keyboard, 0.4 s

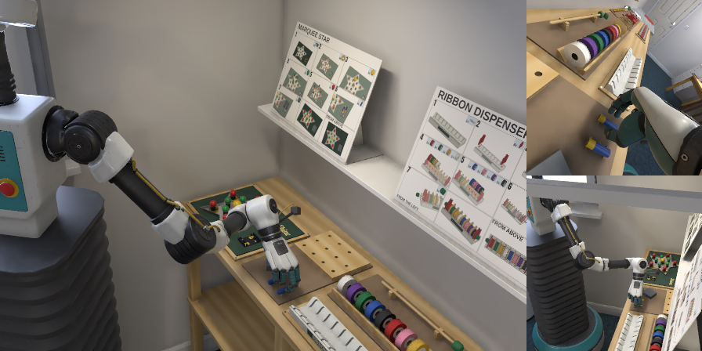R 81 1124 1373, 0 100 -1, 53 -1 -85, 26, tips 15 26 124, 23 67 126, 6 67 125, -10 40 66, -22 39 59. Base. Camera 1160, 1 49 87, 100 -1 0

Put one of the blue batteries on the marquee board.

> f13
